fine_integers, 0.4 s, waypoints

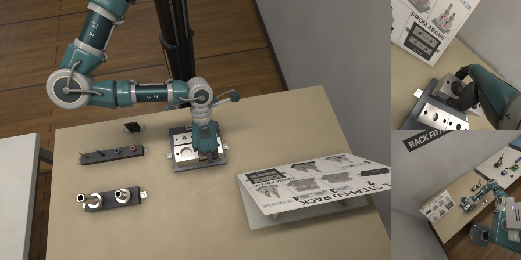R 423 -242 119, -1 0 -100, 87 -50 -1, 50, tips 14 15 125, 24 80 125, 7 80 125, -10 43 56, -22 42 51. Base. Camera 602 -399 869, -32 20 -93, 62 78 -5
42318,-24158,11889,-27144,-15698,132,4960,1434,1501,12452,2356,7955,12545,700,7967,12540,-1005,4332,5568,-2189,4190,5057,0,0,0

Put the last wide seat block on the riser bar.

42272,-24243,11296,-27154,-15680,118,3538,1801,5311,11324,2239,5953,12212,556,5945,11987,-1017,4358,5549,-2151,4190,5055,-8,37,2
